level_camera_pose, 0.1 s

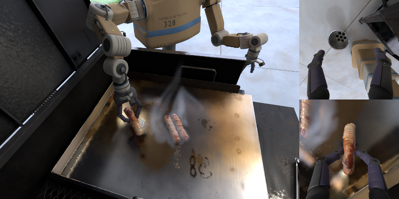R -110 558 442, 12 98 -18, -88 2 -48, 21, tips 0 -19 146, 0 18 147. L 561 694 862, 0 100 0, -88 0 -48, 126, tips 0 75 146, 0 -74 147. Camera 806, -5 71 70, 100 6 0
R473639360512598482412502452021t500500500i500500500 L640674465500600500412500452126t500500500i500500500

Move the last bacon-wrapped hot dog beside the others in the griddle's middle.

R482640358523596484409515460006t500502499i500497499 L640674466500600500412500453126
